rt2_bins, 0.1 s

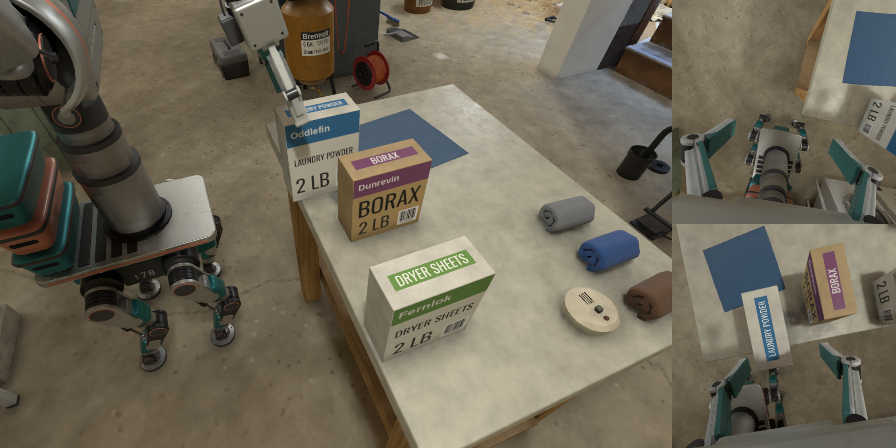R 453 -360 1048, 25 -1 -97, 0 -100 1, 113. L 492 44 1122, 0 0 -100, 0 -100 0, 144. Camera 313 -941 1380, 24 63 -74, 93 -36 -1

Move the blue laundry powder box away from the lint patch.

0 132 131 127 128 125 128 61 128 128 128 128 128 128 0
